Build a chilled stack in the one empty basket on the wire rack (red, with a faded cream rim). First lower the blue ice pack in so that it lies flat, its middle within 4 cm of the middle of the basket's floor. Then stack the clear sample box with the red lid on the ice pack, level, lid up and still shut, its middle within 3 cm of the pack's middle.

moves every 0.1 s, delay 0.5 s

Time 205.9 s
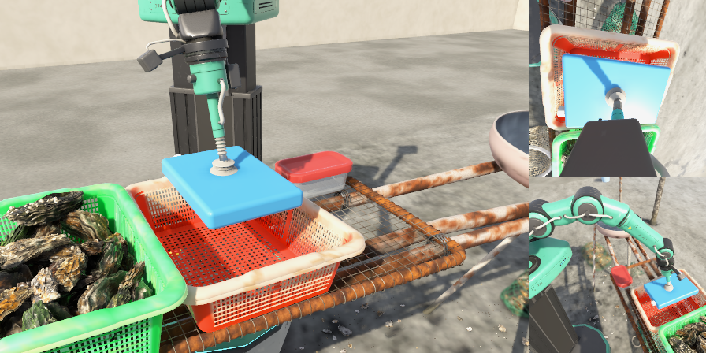C524 R482566407514597481563477426000e460451480

hold
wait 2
R499498499499500499500
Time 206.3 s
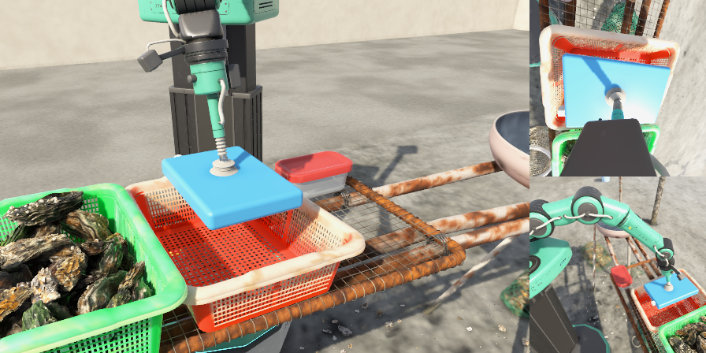C524 R482566406514597481563477426000e460451480

R499503498
R499511498
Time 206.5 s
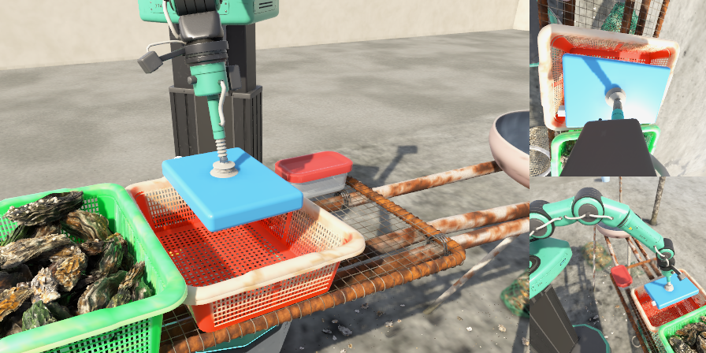C524 R482567406514597481563477426000e460452480

R500523499
R500533498
R499539498
